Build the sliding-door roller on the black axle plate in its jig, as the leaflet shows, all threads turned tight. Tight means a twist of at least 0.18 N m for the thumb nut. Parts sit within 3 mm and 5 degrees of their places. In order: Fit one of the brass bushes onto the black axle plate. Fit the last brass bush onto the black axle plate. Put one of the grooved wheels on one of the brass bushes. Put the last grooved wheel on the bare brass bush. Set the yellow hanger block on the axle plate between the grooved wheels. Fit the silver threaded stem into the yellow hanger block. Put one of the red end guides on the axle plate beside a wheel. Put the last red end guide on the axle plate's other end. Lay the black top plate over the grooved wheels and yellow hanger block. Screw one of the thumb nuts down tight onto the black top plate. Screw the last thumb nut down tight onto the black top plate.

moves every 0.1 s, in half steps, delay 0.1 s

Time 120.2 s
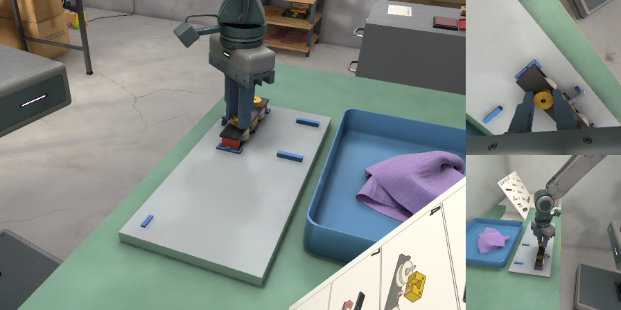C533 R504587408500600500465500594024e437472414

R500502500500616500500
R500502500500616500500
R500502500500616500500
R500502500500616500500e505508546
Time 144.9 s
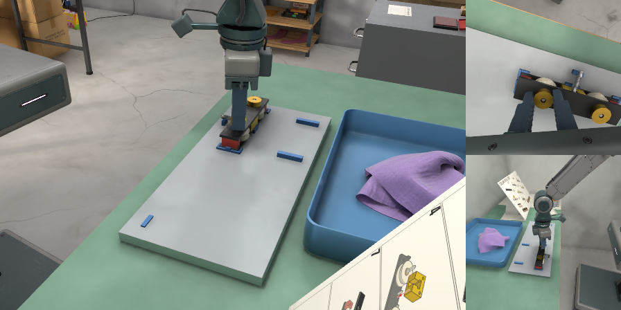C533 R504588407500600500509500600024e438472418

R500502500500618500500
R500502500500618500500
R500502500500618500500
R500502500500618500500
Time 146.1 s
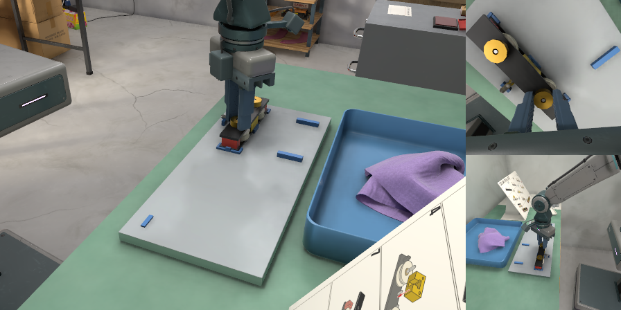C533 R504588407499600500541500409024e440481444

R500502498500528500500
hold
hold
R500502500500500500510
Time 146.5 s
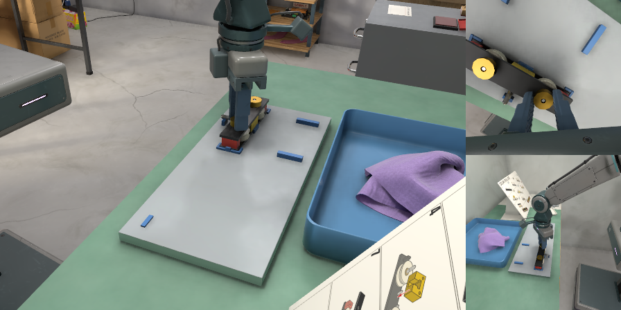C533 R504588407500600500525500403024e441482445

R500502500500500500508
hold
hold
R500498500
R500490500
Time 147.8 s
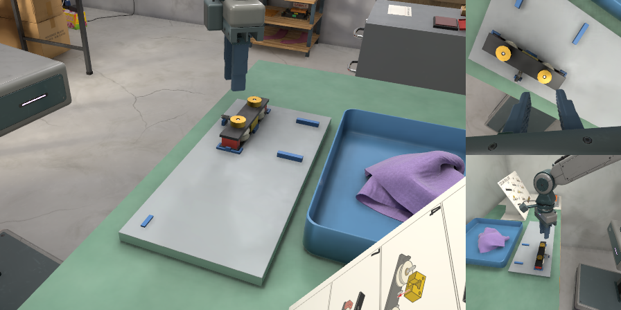C533 R501569408500600500525500403032e432473446

R484482501
R492494502
hold
hold
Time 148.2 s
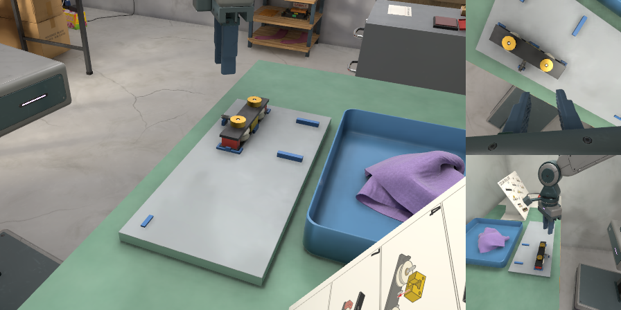C533 R498564408500600500525500403032e428469446

hold
hold
hold
hold
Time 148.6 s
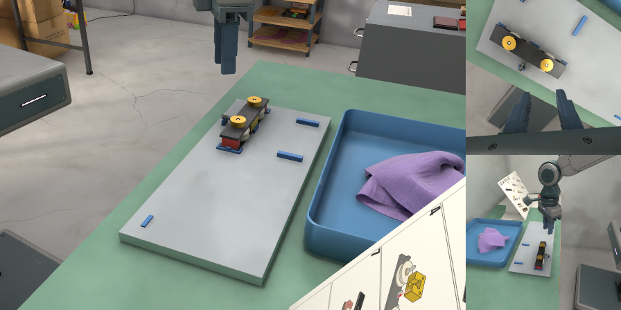C533 R498564408500600500525500403032e428469446

hold
hold
hold
hold
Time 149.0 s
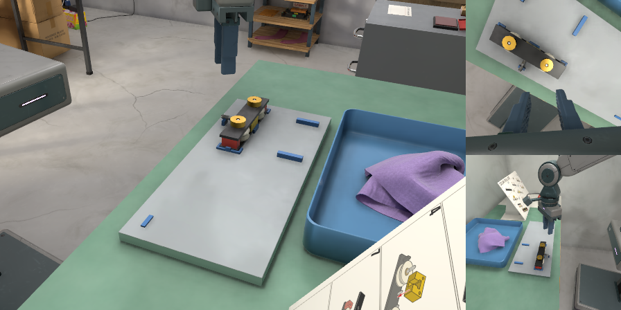C533 R498564408500600500525500403032e428469446

done
